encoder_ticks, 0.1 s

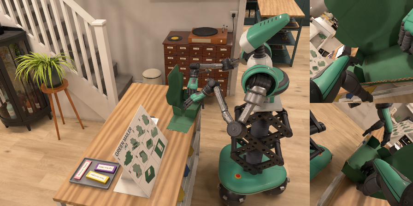R joints 51 35 -46 103 77 -83 -41, 455 -64 842, 0 -8 -100, -1 100 -8, 28, tips 16 31 122, 21 73 124, 4 73 124, -13 76 122, -28 77 109. L joints 26 33 -36 137 4 -104 56, 433 139 876, 9 3 -100, -97 -22 -9, 96, tips 15 13 122, 21 -108 123, 4 -110 123, -12 -110 120, -28 -107 100. Torso joints 220. Base. Camera 248 1603 1884, 25 -80 -55, -96 -26 -6
2634,2446,1521,3217,2922,1106,1578,28,16,31,122,21,73,124,4,73,124,-13,76,122,-28,77,109,2346,2426,1640,3607,2089,863,2682,96,15,13,122,21,-108,123,4,-110,123,-12,-110,120,-28,-107,100,220,0,0,2048

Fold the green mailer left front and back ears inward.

2665,2432,1482,3209,2877,1065,1608,9,17,54,114,20,51,119,4,64,123,-13,71,122,-28,73,109,2347,2425,1639,3605,2089,863,2682,96,15,16,121,21,-109,123,4,-110,124,-12,-110,120,-28,-107,100,220,0,0,2048
